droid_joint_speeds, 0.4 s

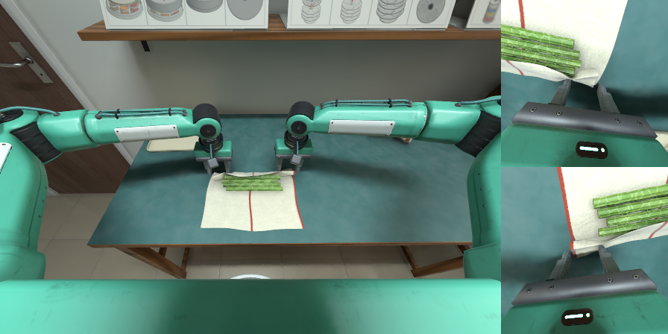R joints 93 37 -103 109 89 -79 72, 535 -135 799, 0 0 -100, -1 100 0, 55. L joints 88 35 -96 111 85 -83 77, 523 112 802, 1 -1 -100, -1 100 -1, 53. Torso joints 504. Base. Head 0 50. Camera 132 0 1291, 64 0 -77, 0 -100 0

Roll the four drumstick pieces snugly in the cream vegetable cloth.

[-0.02, -0.01, -0.01, -0.01, -0.03, 0.02, 0.00, 0.50, -0.03, 0.00, -0.01, -0.01, -0.03, 0.02, 0.00, 0.52, 0.000, 0.000, 0.000, 0.000, 0.00, 0.00]
